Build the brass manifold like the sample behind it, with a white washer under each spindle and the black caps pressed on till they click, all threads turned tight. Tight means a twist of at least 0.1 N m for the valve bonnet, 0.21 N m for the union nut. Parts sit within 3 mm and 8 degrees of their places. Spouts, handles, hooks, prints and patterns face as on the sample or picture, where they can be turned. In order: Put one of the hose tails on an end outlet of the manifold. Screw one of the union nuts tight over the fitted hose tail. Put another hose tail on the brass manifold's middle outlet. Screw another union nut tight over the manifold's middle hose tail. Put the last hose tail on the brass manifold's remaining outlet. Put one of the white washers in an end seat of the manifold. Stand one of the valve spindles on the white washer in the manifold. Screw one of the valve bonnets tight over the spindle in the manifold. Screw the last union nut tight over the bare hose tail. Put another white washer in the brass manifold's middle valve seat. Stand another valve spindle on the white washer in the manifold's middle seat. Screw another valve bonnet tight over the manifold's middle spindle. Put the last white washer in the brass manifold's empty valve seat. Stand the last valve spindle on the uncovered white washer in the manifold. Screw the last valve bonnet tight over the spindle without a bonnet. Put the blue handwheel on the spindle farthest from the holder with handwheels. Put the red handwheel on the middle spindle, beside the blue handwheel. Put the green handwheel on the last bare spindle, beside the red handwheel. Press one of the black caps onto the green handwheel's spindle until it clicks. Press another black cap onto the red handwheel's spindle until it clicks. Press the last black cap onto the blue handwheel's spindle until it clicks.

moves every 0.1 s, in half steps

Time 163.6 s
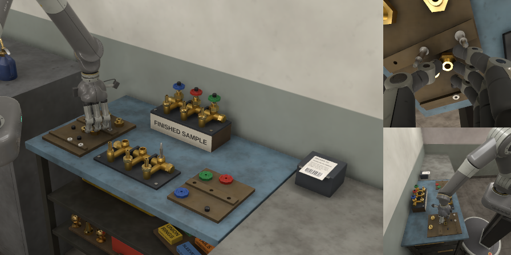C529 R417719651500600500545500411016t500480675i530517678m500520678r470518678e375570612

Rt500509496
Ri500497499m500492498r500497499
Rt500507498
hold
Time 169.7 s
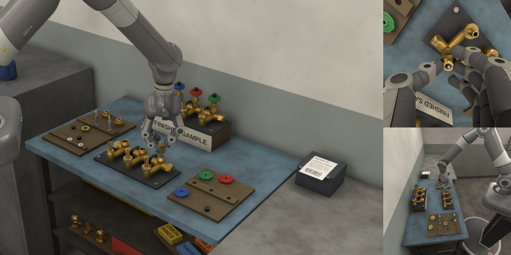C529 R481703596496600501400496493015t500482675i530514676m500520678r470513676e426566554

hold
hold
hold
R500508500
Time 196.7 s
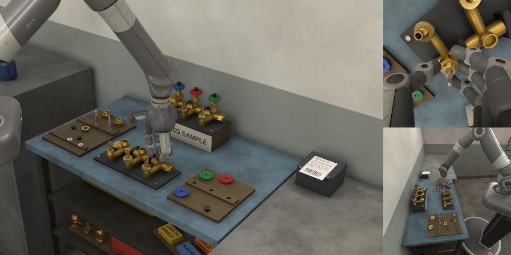C529 R481714595500600500482500598027t500478674i530514675m500527679r470514675e424568570

R496498500500602500500t500515495
R497498501500602500500
R497500501500600500500
R497500501497600501500i500499500m500480495r500498500
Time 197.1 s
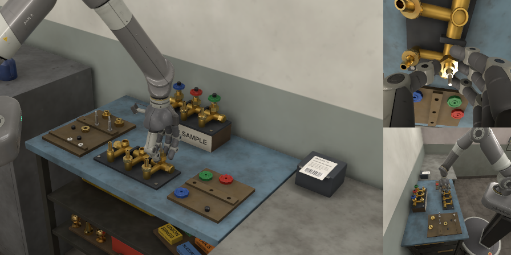C529 R480714595500600501549499587026t500478675i530513675m500527679r470513675e420568578

R497498503497592501500
R499498504500582500500
R499500502500570500500
R499500502500560500500
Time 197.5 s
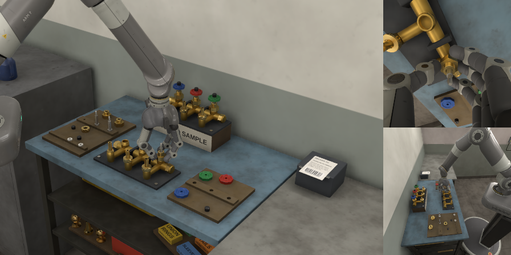C529 R480714596500600500594500535026t500478675i530512675m500527680r470511675e417570585

R499500502500552500500
R499500502499546502500e488510526
R499500502499540502500
R499500502500536500500
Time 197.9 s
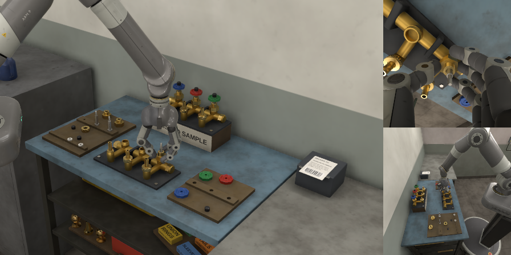C529 R480714596500600500600500501026t500478675i530512675m500527680r470511675e414571590

R500500500500532500500
R500500500499528502500
R500500500499526502500
R500500500500526500500
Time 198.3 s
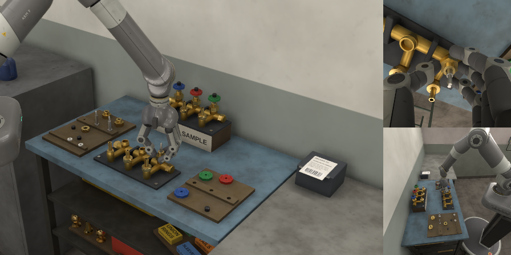C529 R480714596500600500598500478026t500478675i530512675m500527680r470511675e413572593

R500500500500526500500
R500500500500526500500
R500500500500526500500
R500500500500526500500
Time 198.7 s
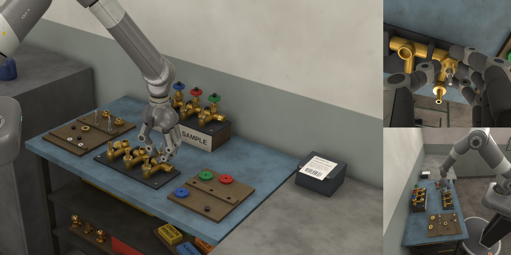C529 R480714596501600500591499459026t500478675i530512675m500527680r470511675e412573596

R500500500501526503500
R500500500501526503500
R500500500500528500500t500514495m500479493
R500500500500528500500
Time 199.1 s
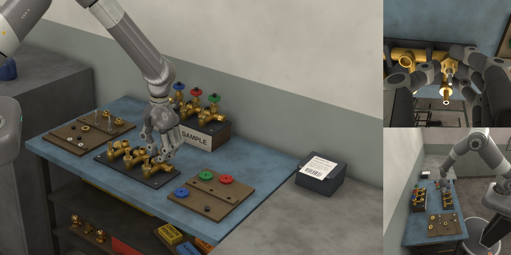C529 R480714596501600500580499441026t500478675i530512675m500527680r470511675e411574598

R500500500500526500500
R500500500500526500500
R500500500502528501500
R500500500502528501500t500514495
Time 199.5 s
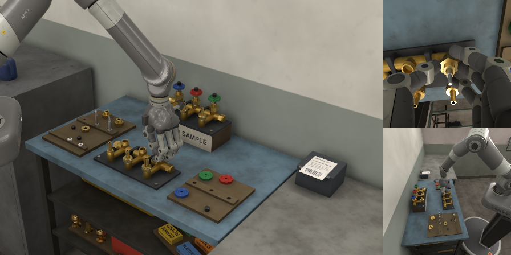C529 R480714596501600500566500425026t500477675i530512675m500527679r470511675e410575600

R500500500499526502500
R500500500499526502500e493512519
R500500500500498500500t500514495m500482494
hold
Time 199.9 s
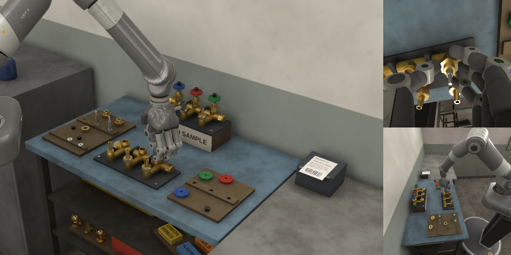C529 R480714597500600500562499422027t500477675i530512675m500528680r470511675e409577603

Rm500478493
hold
hold
R500500500500510500500
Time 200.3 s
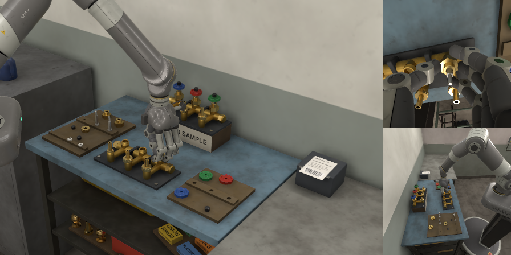C529 R480714597500600500561499421027t500477675i530512675m500528679r470511675e409577602

R502500501502516501500
R503500499502518501500
R503500499502516501500t500513495m500481494r500501500
R500500500500510500500
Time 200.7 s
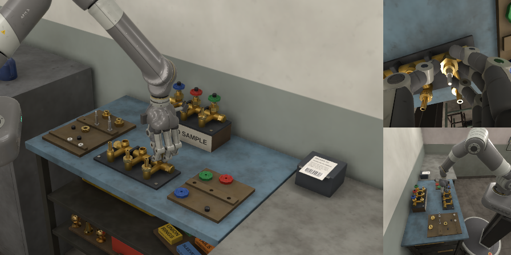C529 R480714597500600501553500415029t500477676i530512675m500528680r470512675e409577603

hold
Rt500515495m500477493
hold
Ri500499500r500499500
hold
R503500499
R503502499m500480494
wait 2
R500500500500500500500
hold
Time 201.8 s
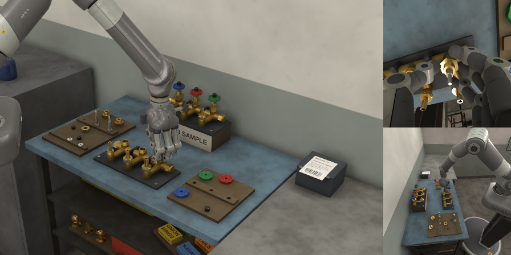C529 R480714597500600500554500416028t500477676i530511675m500529680r470511675e408577603

Rt500513495i500501500r500501500
hold
Rt500508497m500488497
R503502499500508500500t500501500i500499500m500498500r500499500
R503502499500512500500t500499500i500501500m500501500r500501500
Rt500498500i500502500m500503500r500502500
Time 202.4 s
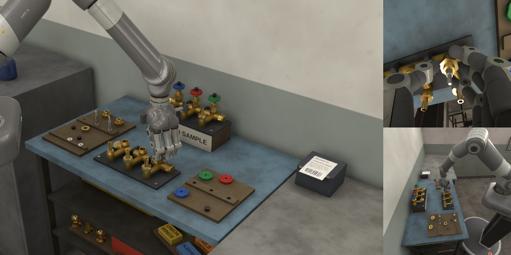C529 R480714597501600500551500414032t500475676i530511675m500530680r470512675e408577604

Rt500497499i500504500m500503499r500504500
Rt500495499i500510501m500505499r500510501
R501492498t500485499i500520502m500511499r500520502
R498472499t500487500i500519502m500507499r500519502
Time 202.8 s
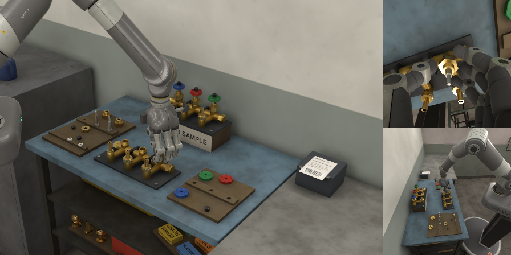C529 R481714596501600500550500413044t500469675i530522676m500536679r470522676e408577604

R492448505t500492500i500514501m500502499r500514501
R479426518500502500500i500507501r500507501
R463420531499504502500i500504501m500498500
R442434547499504502500
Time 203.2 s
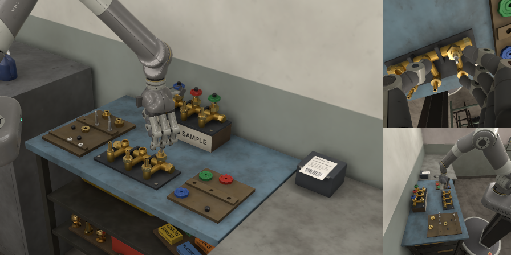C529 R477701599501600500549500413054t500461676i530535678m500538678r470535677e398569601

R427456558499504502500
R420474566499504502500r500501500
R417490567500504500500
R415502569500504500500
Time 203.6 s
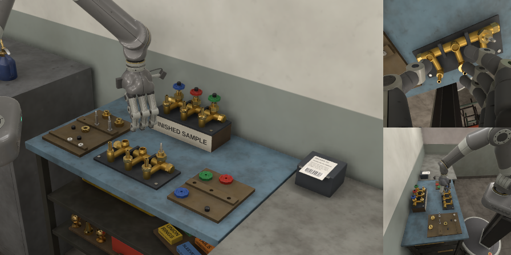C529 R459693614501600501546500411053t500461676i530536678m500537678r470536678e382562601

R415510567499504502500e438500517
R417516567499504502500
R420524566499504502500
R421528564502504501500
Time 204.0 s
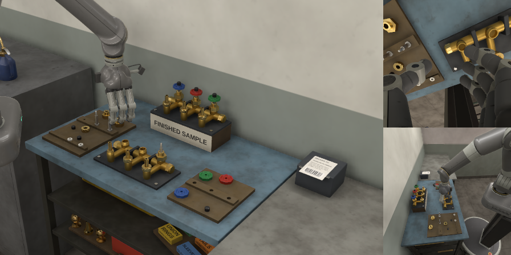C529 R440696629500600500542500409053t500461676i530536678m500537678r470537678e368563605

R421532564502504501500
R421534564500504500500
R424538561500504500500
R425542558502504501500
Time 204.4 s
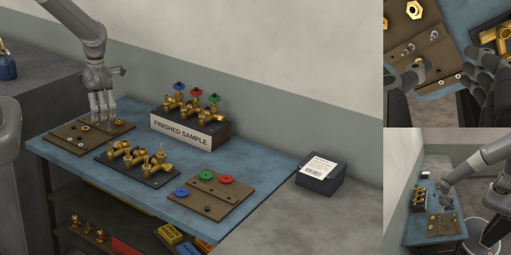C529 R422704643500600500539500408053t500461676i530536678m500537678r470537678e358567610

R434544552502504501500
R445542544502504501500
R460540534
R475534521500502500500
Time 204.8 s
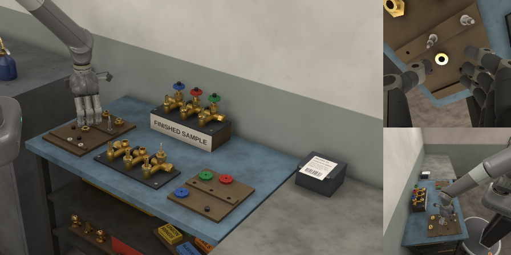C529 R410714653500600500537500407053t500461676i530536678m500537678r470537678e351574616

R488526510
R494512504
hold
R501498498
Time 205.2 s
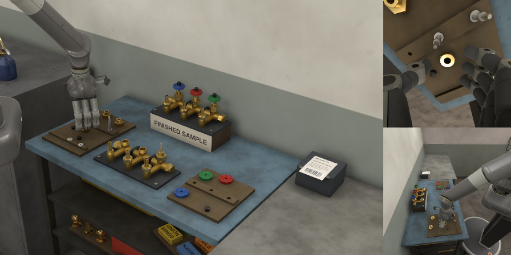C529 R408717655500600500536500407053t500461676i530536678m500537678r470537678e350576618

Re495502502
hold
hold
R498514499t500506500i500493500m500493500r500494500
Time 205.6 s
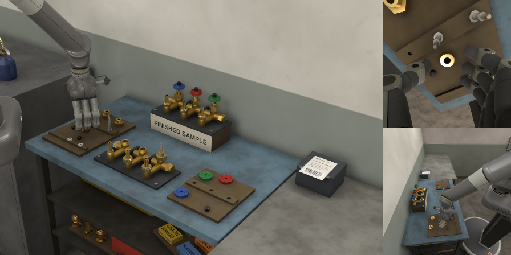C529 R408717655500600500536500407053t500461676i530536678m500537678r470537678e350576618

R498528499t500511500i500488500m500488500r500489500
R499528502t500511500i500488500m500488500r500489500
R502520501t500511500i500488500m500488500r500489500
R501510498t500509500i500495500m500494500r500496500
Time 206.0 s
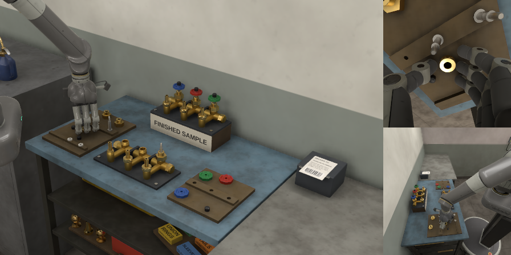C529 R408722655500600500536500407032t500470676i530525678m500526678r470527678e351580621

R500502500502500501500t500504500i500496500m500495500r500496500
Rt500500499i500499500m500498499r500501500
Rt500502499i500498500m500496499r500499500
Rt500506498i500497499m500494498r500498499
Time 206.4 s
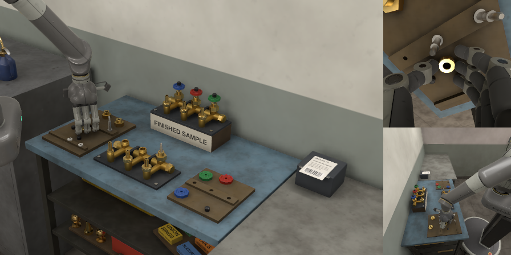C529 R408723655500600500536500407027t500473676i530520678m500523678r470523678e352579621

Rt500507498r500497499
Rt500507498i500497499m500494498r500497499
Rm500493498
R500498500500498500500m500494499
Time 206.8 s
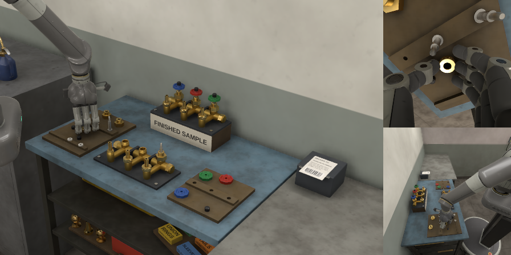C529 R408723655500600501536500407025t500475675i530518677m500523678r470520677e352579621

R501482496500480500500t500505499
R505464493500456500500t500504499m500493498
R510458485500432500500
R513460477499416502500
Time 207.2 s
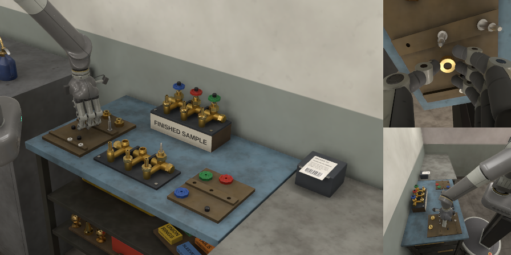C529 R409717653500600501564500423025t500476675i530517677m500524679r470520677e355573616

R516464474499408502500t500503499
R520468469500406500500
R521472467500408500500
R521476465500408500500e540472462
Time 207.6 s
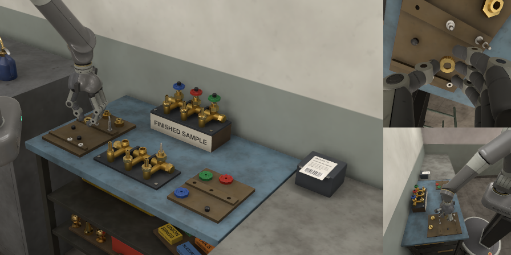C529 R413709647500600501599500484025t500475675i530517677m500524679r470520677e366563606

R522480463498408499500
R522482463498406499500i500501500
R525484462500406500500
R525486462499408502500
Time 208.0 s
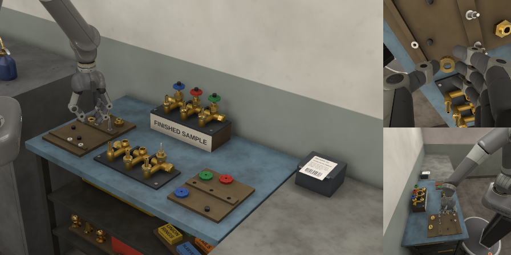C529 R417706640500600500589500546025t500475675i530517677m500523679r470520677e375557597

R523488462497408501500
R523488462498408499500
R525490462500408500500
R525492460499408502500
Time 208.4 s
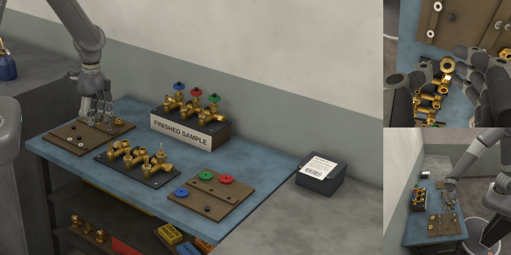C529 R423703630500600500528500596025t500475675i530518677m500523679r470520677e383554588

R525492460499406502500e523490466
R523492462500406500500
R523494462500408500500
R523496462498408499500
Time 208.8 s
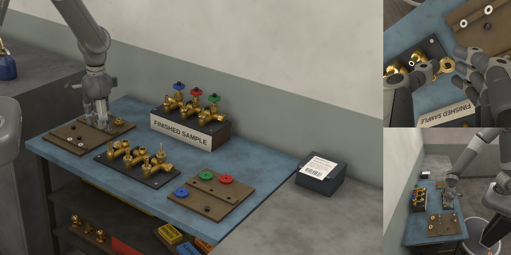C529 R429701621500600500457500590025t500475675i530518677m500523679r470520677e389552579

R524498464500406500500
R521498465500406500500
R522500463500408500500
R521502465500408500500
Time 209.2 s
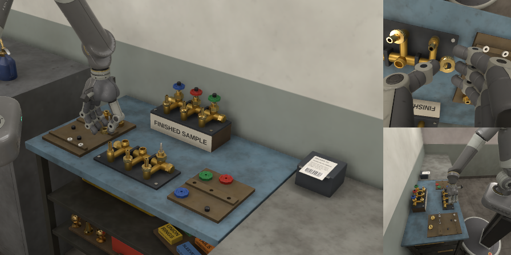C529 R434701613500600500408500539025t500475675i530518677m500523679r470520677e394551572

R520504469500406500500
R517506472500406500500
R512512479500408500500e521504482
R510514485500418500500
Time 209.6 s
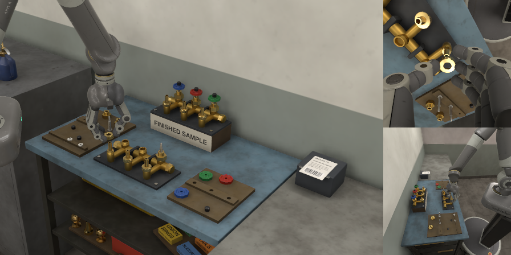C529 R437702607500600500403500476025t500475675i530518677m500523679r470520677e400552566

R505508493500450500500
hold
R500500500501498498500
R500500500
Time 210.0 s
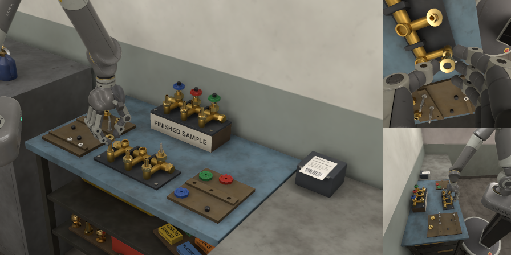C529 R438704606501600501415501447025t500475675i530518677m500523679r470520677e402552565

hold
hold
R498508499497500501500
R498520499495500502500
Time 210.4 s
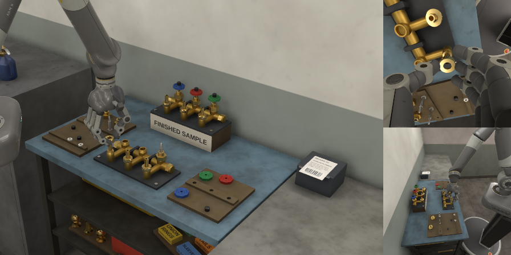C529 R438705606500600499415500447025t500475675i530518677m500523679r470520677e402553565

R501528498e531518509
R501530498e533518502
R501528498e529518502
R499524502e522516504
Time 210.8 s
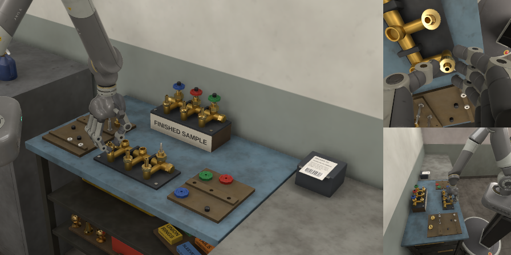C529 R438712606500600498415499447025t500475675i530518677m500523679r470520677e409556567

R499518502
R498512499
hold
R500500500
hold
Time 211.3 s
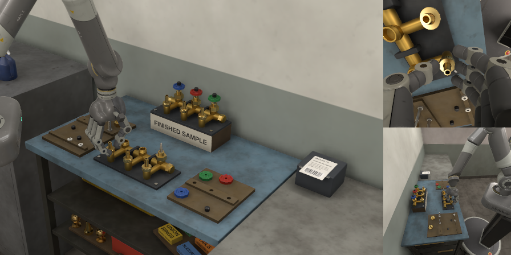C529 R438714606500600498415499447025t500475675i530518677m500523679r470520677e411558568

hold
R501500498500542500500t500506499i500498500m500492498r500499500
R501500496500586500500t500509497i500497499m500490497r500497499
R503500499500600500500
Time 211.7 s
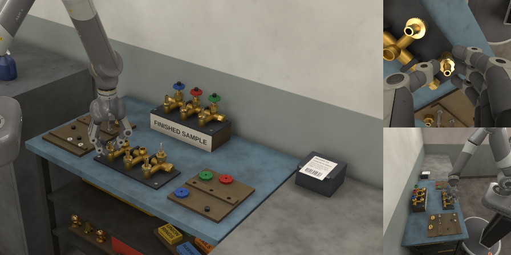C529 R438714605499600499401499487023t500477675i530516677m500523678r470518676e410558569

R503500499501600498500m500490497
R501500498501600498500t500507498i500499500r500499500
R501500498501600498500i500499500
R501502496501600498500m500489496e479498528
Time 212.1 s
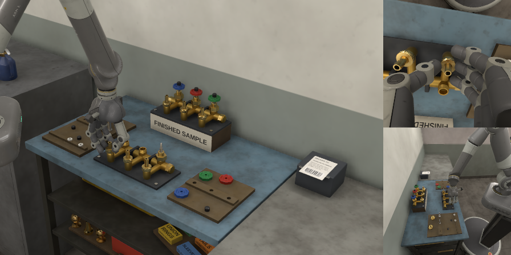C529 R438714605500600500420500560022t500478675i530515676m500524679r470517676e405557574

R501502498500600500500i500499500m500488496r500499500
R501500498500600500500m500487496
R499500497500600500500
R499502497500600500500
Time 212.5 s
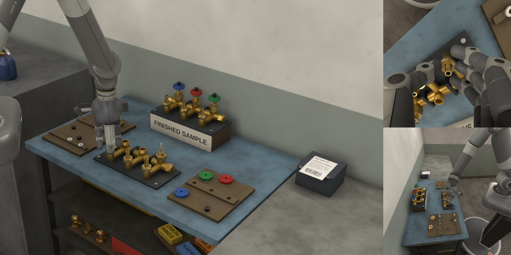C529 R438714605500600500486500599022t500479675i530514676m500524679r470516676e401557580

R499502497500600500500e473504533
R499502497498600499500m500486496
R496502499498600499500
R496502499500600500500
